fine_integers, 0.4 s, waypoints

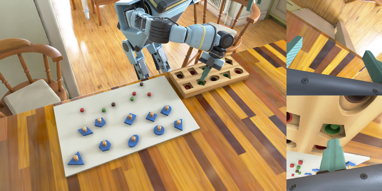R 559 -232 68, 1 -51 -86, 97 22 -12, 0. L 487 291 246, 0 0 -100, 0 100 0, 110. Base. Camera 951 -1018 853, -49 46 -74, 69 73 0
55948,-23233,6758,16717,21751,-5876,0,48710,29107,24592,13,31376,28,11000,0,0,0

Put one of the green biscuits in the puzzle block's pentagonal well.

55909,-23078,3914,16614,21813,-5852,32,48730,29117,24581,12,31375,27,11000,-1,0,0
